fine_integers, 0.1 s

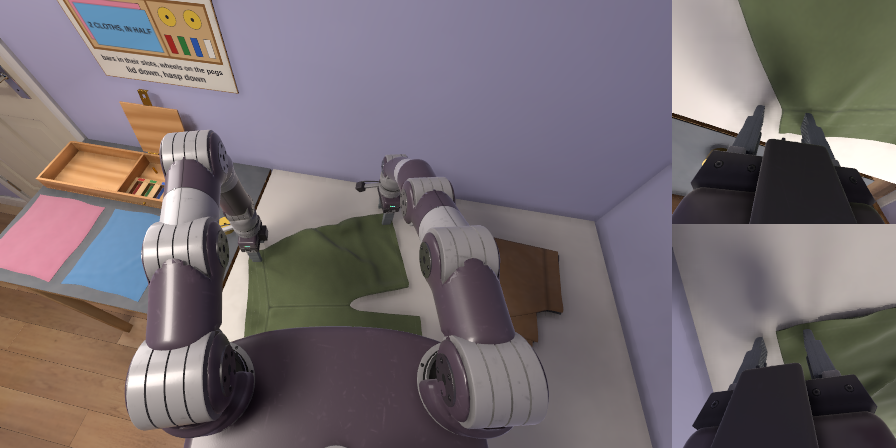R 596 -158 797, 0 0 -100, -99 -12 0, 54. L 464 239 796, 0 -1 -100, -100 -3 0, 54. Base. Head 0 58. Camera 13 0 1665, 53 0 -85, 0 -100 0
59640,-15770,79712,23529,-20811,-24,5385,46389,23929,79597,22485,-21887,71,5398,0,0,0,17,10106

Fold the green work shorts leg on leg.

59680,-15749,79591,23527,-20810,-23,5384,46391,23939,79545,22489,-21900,83,5400,7,0,3,13,10108
